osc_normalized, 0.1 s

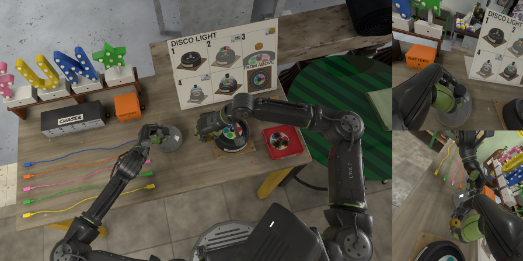R 472 43 124, 1 0 -100, 16 99 0, 15, tips 15 30 124, 24 59 126, 6 61 125, -10 43 56, -22 42 51. L 544 192 94, 22 -76 -61, -96 -28 0, 10, tips 15 -29 124, 15 -63 126, 6 -45 63, -10 -43 56, -22 -42 51. Base. Camera 81 135 1084, 41 -5 -91, -21 -98 -4

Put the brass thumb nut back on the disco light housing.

[0.036, -0.111, -0.004, -0.008, 0.000, 0.249, 1.00, 0.000, 0.000, 0.000, 0.000, 0.000, 0.000, 0.000, 0.000, 0.000, 0.000, 0.000, 0.000, 0.000, 0.000, 0.000, 0.000, 0.000, 0.000, 0.000, 0.000, 0.000, 1.00, 0.000, 0.000, 0.000, 0.000, 0.000, 0.000, 0.000, 0.000, 0.000, 0.000, 0.000, 0.000, 0.000, 0.000, 0.000, 0.000, 0.000, 0.000]
